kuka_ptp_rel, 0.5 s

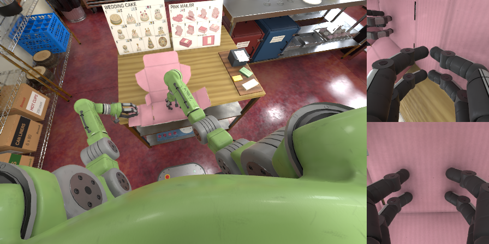R joints -17 13 35 50 42 -121 -31, 552 -48 788, 1 1 -100, 0 100 1, 47, tips 18 -31 147, 18 31 146, -18 32 147, -18 -31 147. L joints 26 7 45 33 92 -123 -63, 539 212 814, 13 -77 -62, -9 62 -78, 1, tips 18 10 146, 18 -7 146, -18 -8 146, -18 8 146. Torso joints 693. Base. Camera 88 -10 1517, 41 -8 -91, -19 -98 0

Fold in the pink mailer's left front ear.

R: SET_middle({middle_x 0.0, middle_y -1.2, middle_z 0.0})
L: PTP_REL {A1 6.49, A2 -22.12, A3 16.43, A4 9.32, A5 6.11, A6 -16.71, A7 -0.33}
L: GRIP(0.0)
L: SET_thumb({thumb_x 0.0, thumb_y -3.9, thumb_z -0.2})
L: SET_index({index_x 0.0, index_y 1.5, index_z -0.1})
L: SET_middle({middle_x 0.0, middle_y 1.1, middle_z -0.2})
L: SET_ring({ring_x 0.0, ring_y -1.0, ring_z -0.2})
